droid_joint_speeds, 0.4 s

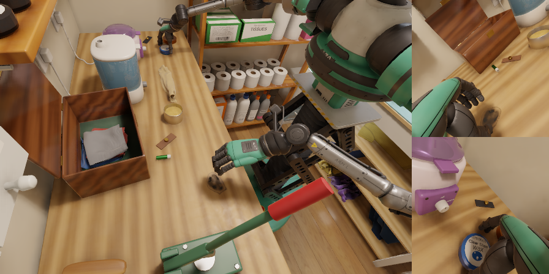R joints 50 70 -62 65 47 -53 76, 500 -642 30, 7 3 -100, 42 -91 0, 88, tips 15 -3 125, 24 98 126, 6 101 125, -10 40 66, -21 39 59. L joints 27 63 -49 132 22 -59 57, 430 154 85, 16 -8 -98, -96 20 -18, 44, tips 15 -17 124, 21 -76 125, 4 -76 125, -13 -77 122, -28 -78 109. Torso joints 325. Base. Camera 630 441 614, -24 -58 -78, -96 26 10

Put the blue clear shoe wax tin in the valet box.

[-0.03, -0.02, 0.00, -0.03, -0.01, 0.04, 0.02, 0.06, 0.000, -0.008, -0.002, 0.000, 0.000, 0.000, 0.000, -0.004, 0.000, 0.000, 0.000, 0.003, -0.001, 0.000, 0.002, 0.00, 0.00, 0.00, 0.00, 0.00, 0.00, 0.00, 0.54, 0.000, 0.000, 0.000, 0.000, 0.000, 0.000, 0.000, 0.000, 0.000, 0.000, 0.000, 0.000, 0.000, 0.000, 0.000, 0.000, 0.000, 0.000, 0.000]
